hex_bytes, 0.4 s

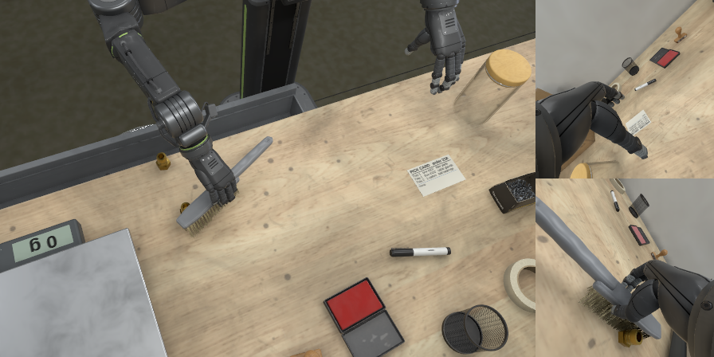R -39 822 377, -5 100 -8, 75 -2 -66, 30, tips 12 17 104, 17 60 105, 4 60 105, -11 60 102, -23 56 92. L 344 594 537, 0 100 0, -40 0 92, 81, tips 13 10 103, 18 -89 104, 3 -89 105, -11 -90 102, -24 -88 86. Camera 1779, 7 89 44, 100 -8 0

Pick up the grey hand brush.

8274C97F785380F8DCCF8800800800800800800800800800800800800800800800800800800800800800000800800800800800800800800800800800800800800800
